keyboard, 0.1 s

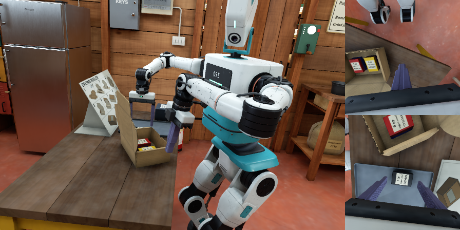R -130 485 1192, 0 100 -1, -100 0 8, 102. L 21 420 797, -17 98 3, 44 10 -89, 0. Base. Camera 541, 3 34 94, 100 -8 0

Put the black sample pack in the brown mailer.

R> d1 f10 s1
